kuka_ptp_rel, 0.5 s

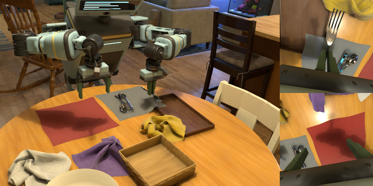R joints 142 40 -95 89 103 -97 49, 567 -234 171, 0 0 -100, 0 -100 0, 110. L joints 131 21 -92 90 96 -91 69, 543 69 95, 1 0 -100, 0 -100 0, 7. Torso joints 293. Base. Camera 1532 -611 717, -75 47 -47, 51 86 5

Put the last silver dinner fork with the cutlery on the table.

R: PTP_REL {A1 0.51, A2 -0.07, A3 0.21, A4 -0.10, A5 0.22, A6 -0.42, A7 0.05}
L: PTP_REL {A1 0.96, A2 -5.12, A3 -0.01, A4 8.51, A5 1.01, A6 1.76, A7 11.71}
L: GRIP(0.0)
SET_torso({t1 -4.0})
